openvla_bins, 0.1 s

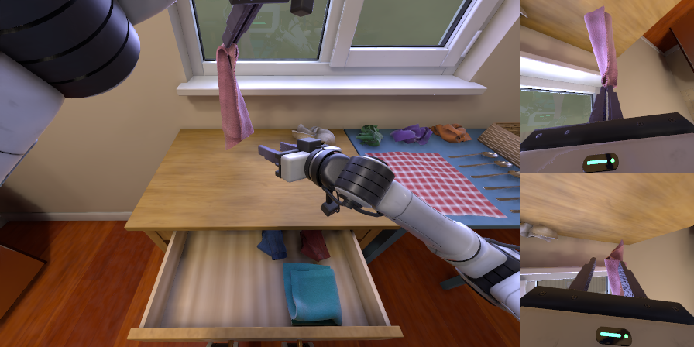R 34 -66 480, -44 -30 84, -89 20 -40, 54. L -67 -301 403, -51 6 86, -75 47 -47, 5. Base. Head 0 45. Camera 1286, 0 -71 -71

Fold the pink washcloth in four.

113 132 129 119 127 131 108 128 128 128 128 128 128 12 128 128 128 128 128
